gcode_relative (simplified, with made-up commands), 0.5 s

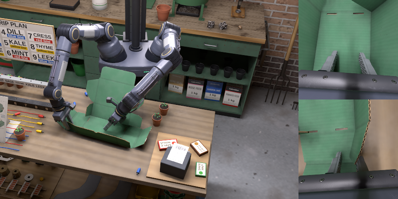R 555 -371 845, 3 26 -96, 93 -36 -6, 30. L 558 -164 842, -9 -54 -84, -92 38 -15, 52. Base. Camera 1892 -64 2160, -76 7 -65, 6 100 4

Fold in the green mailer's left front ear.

T1 G91 G1 X-19.4 Y57.7 Z14.2 A-3.2 B1.2 C-0.1 S30.2
T2 G91 G1 X0.0 Y0.0 Z0.0 A0.0 B0.0 C0.0 S52.1
